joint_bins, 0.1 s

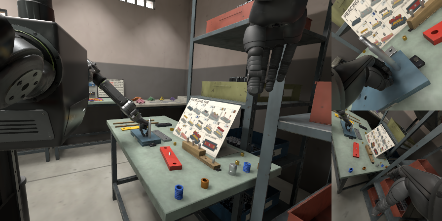R joints 144 77 -119 119 114 -68 -4, 422 -259 369, 0 0 -100, 70 71 0, 81, tips 13 -10 103, 18 89 104, 3 90 105, -11 90 102, -24 88 86. L joints 29 101 -73 115 20 -24 86, 375 487 46, 4 0 -100, -96 -27 -4, 4, tips 13 -30 104, 20 -49 106, 5 -44 105, -9 -36 47, -18 -35 43. Torso joints 750. Base. Camera 229 -455 372, 27 95 -18, 96 -27 4

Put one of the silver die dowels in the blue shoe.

128 128 128 128 128 128 128 255 128 128 128 128 128 128 128 128 128 128 128 128 128 128 128 128 128 128 128 128 128 128 48 128 131 128 128 124 127 128 121 128 128 128 129 128 128 128 128 128 128 128
